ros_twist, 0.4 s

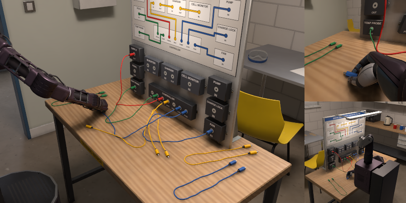R 485 -258 812, -5 64 -76, 100 7 0, 3, tips 13 28 104, 13 50 105, 6 36 62, -8 34 55, -18 33 49. Base. Camera -136 -1566 1568, 54 71 -45, 79 -61 0

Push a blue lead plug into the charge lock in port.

twist: {linear: {x: 0.000, y: 0.000, z: 0.000}, angular: {x: 0.00, y: 0.00, z: 0.00}}
gripper: {position: 0.001}
thumb: {thumb_x: 0.001, thumb_y: -0.006, thumb_z: 0.004}
index: {index_x: 0.001, index_y: 0.009, index_z: 0.004}
middle: {middle_x: 0.000, middle_y: 0.000, middle_z: -0.007}
ring: {ring_x: 0.000, ring_y: 0.000, ring_z: -0.006}
little: {little_x: 0.001, little_y: 0.001, little_z: -0.007}
cmd_vel: {linear: {x: 0.000, y: 0.000}, angular: {z: 0.000}}
